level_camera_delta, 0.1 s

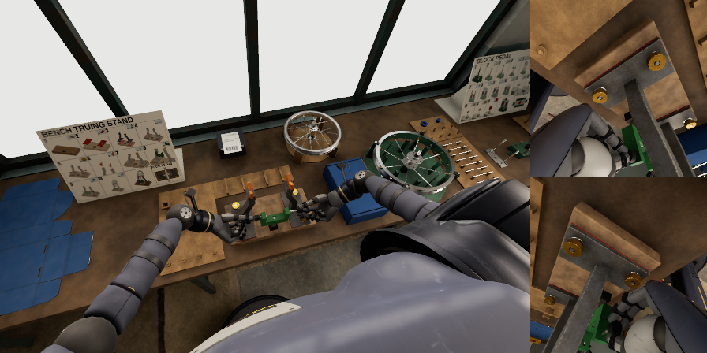R 119 720 338, -97 -3 -22, 1 98 -18, 8, tips 15 36 124, 24 60 125, 5 58 125, -11 43 56, -22 42 51. L -45 709 297, 97 6 25, 1 -98 20, 0, tips 15 -41 124, 17 -51 126, 7 -44 72, -10 -40 63, -21 -40 57. Base. Head -27 57. Camera 853, 0 84 55, 100 0 0

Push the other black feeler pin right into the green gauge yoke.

R499499500500500500492t502519492i497487495m500491496r500500500l501499501 L501500500500500500501t501496498i501506498m500500497r500500497l500500498 B500500500 E501500
